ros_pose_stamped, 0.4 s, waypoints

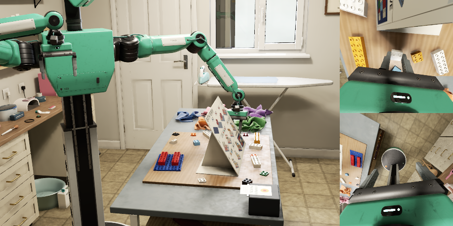R 404 -130 1347, 0 0 -100, 0 -100 0, 110. L 197 812 897, 12 -12 -98, -69 -72 1, 31. Base. Camera 1979 -308 1604, -89 36 -27, 39 92 -3
right_pose: {position: {x: 0.4036, y: -0.1298, z: 1.3475}, orientation: {x: 1.000, y: 0.000, z: -0.001, w: 0.001}}
right_gripper: {position: 0.1100}
left_pose: {position: {x: 0.1972, y: 0.8119, z: 0.8970}, orientation: {x: 0.925, y: -0.370, z: 0.080, w: 0.035}}
left_gripper: {position: 0.0306}
base: {forward: 0.0000, left: 0.0000, turn_left: 0.000}

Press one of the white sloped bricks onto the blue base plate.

right_pose: {position: {x: 0.4036, y: -0.1301, z: 1.3475}, orientation: {x: 1.000, y: 0.000, z: -0.001, w: 0.000}}
left_pose: {position: {x: 0.1465, y: 0.8135, z: 0.9966}, orientation: {x: 0.890, y: -0.448, z: 0.078, w: 0.042}}
left_gripper: {position: 0.0209}
